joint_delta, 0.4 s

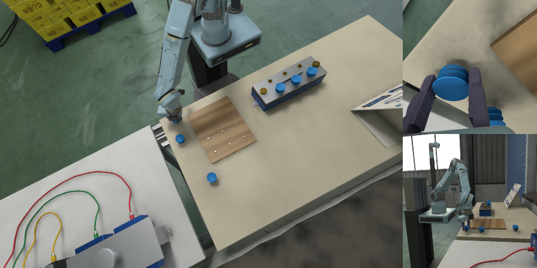R joints 32 46 -19 102 13 42 -47, 428 -377 29, 1 -1 -100, 49 87 0, 41. Torso joints 540. Base. Camera 899 -348 837, -40 3 -92, 42 90 -15

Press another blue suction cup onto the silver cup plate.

R502500501500500499499484 B500500500
